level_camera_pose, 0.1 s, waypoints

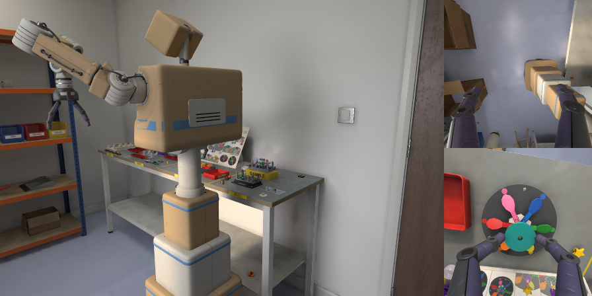R -145 406 1836, 0 100 0, -78 0 63, 51, tips 0 -30 146, 0 37 146. L -624 122 1164, 0 100 0, 70 0 72, 126, tips 0 75 146, 0 -74 147. Base. Camera 501, 0 19 98, 100 1 0
R464602709500600500422500563051t500500500i500500500 L344530541500600500570500572126t500500500i500500500 B500500500

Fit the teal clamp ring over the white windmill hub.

R464603709500600500422500563037t500505499i500493499
